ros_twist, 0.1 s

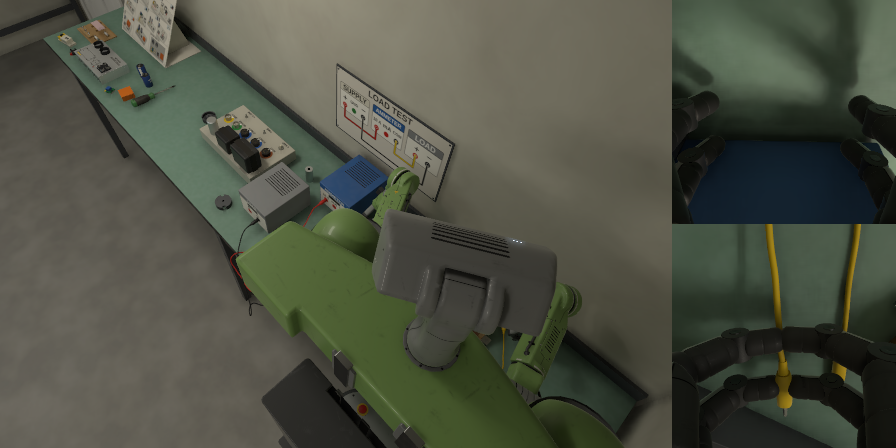R 528 -99 24, 0 0 -100, -58 81 0, 0, tips 18 -6 130, 18 5 129, -18 9 129, -18 -11 129. L 517 487 31, 0 31 -95, -100 0 0, 90, tips 18 53 147, 18 -53 147, -18 -54 147, -18 53 147. Base. Camera -167 -44 1245, 38 41 -83, 74 -67 0

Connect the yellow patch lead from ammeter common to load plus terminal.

right_twist: {linear: {x: 0.000, y: 0.000, z: 0.000}, angular: {x: 0.00, y: 0.00, z: 0.00}}
right_gripper: {position: 0.000}
right_thumb: {thumb_x: 0.000, thumb_y: 0.000, thumb_z: 0.000}
right_index: {index_x: 0.000, index_y: 0.000, index_z: 0.000}
right_middle: {middle_x: 0.000, middle_y: 0.000, middle_z: 0.000}
right_ring: {ring_x: 0.000, ring_y: 0.000, ring_z: 0.000}
left_twist: {linear: {x: 0.000, y: 0.000, z: 0.000}, angular: {x: 0.00, y: 0.00, z: 0.00}}
left_gripper: {position: 0.091}
left_thumb: {thumb_x: 0.000, thumb_y: 0.000, thumb_z: 0.000}
left_index: {index_x: 0.000, index_y: 0.000, index_z: 0.000}
left_middle: {middle_x: 0.000, middle_y: 0.000, middle_z: 0.000}
left_ring: {ring_x: 0.000, ring_y: 0.000, ring_z: 0.000}
cmd_vel: {linear: {x: 0.000, y: 0.000}, angular: {z: 0.00}}
